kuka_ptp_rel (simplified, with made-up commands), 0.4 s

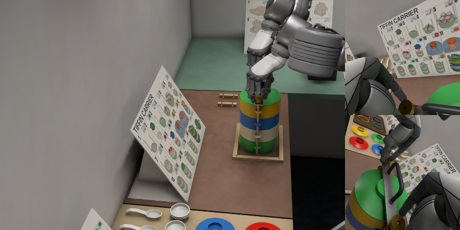R joints 112 65 -113 130 72 -27 43, 558 -78 245, 0 0 -100, 55 83 0, 14, tips 15 29 134, 17 72 135, 7 47 80, -11 43 71. L joints 102 47 -90 131 74 -99 140, 561 88 244, 0 0 -100, -80 -60 0, 13, tips 15 -30 134, 17 -71 136, 7 -47 80, -10 -43 71. Torso joints 700. Base. Camera 539 1319 950, 21 -82 -53, -98 -20 -7

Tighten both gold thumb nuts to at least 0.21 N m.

R: PTP_REL {A1 -0.25, A2 -0.02, A3 0.08, A4 0.09, A5 -0.52, A6 -0.06, A7 0.37}
R: GRIP(12.5)
R: SET_thumb({thumb_x -0.2, thumb_y 2.4, thumb_z -0.5})
R: SET_index({index_x 0.7, index_y -4.5, index_z -0.7})
L: PTP_REL {A1 -0.03, A2 0.01, A3 -0.04, A4 0.03, A5 -0.13, A6 0.06, A7 -0.09}
L: GRIP(0.0)
L: SET_thumb({thumb_x 1.0, thumb_y -12.4, thumb_z -3.4})
L: SET_index({index_x 1.9, index_y 12.7, index_z -4.0})
L: SET_middle({middle_x 0.1, middle_y 0.1, middle_z -2.2})
L: SET_ring({ring_x 0.0, ring_y 0.0, ring_z -2.0})
